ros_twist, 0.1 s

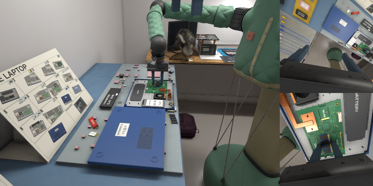R 654 -65 39, 0 0 -100, 96 -30 0, 34. L 740 462 445, 0 0 -100, 0 -100 0, 110. Base. Camera 921 911 467, -15 -89 -44, -98 18 -1

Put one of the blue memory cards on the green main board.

right_twist: {linear: {x: 0.000, y: 0.000, z: 0.040}, angular: {x: 0.00, y: 0.00, z: 0.00}}
right_gripper: {position: 0.034}
left_twist: {linear: {x: 0.000, y: 0.000, z: 0.000}, angular: {x: 0.00, y: 0.00, z: 0.00}}
left_gripper: {position: 0.110}
cmd_vel: {linear: {x: 0.000, y: 0.000}, angular: {z: 0.00}}
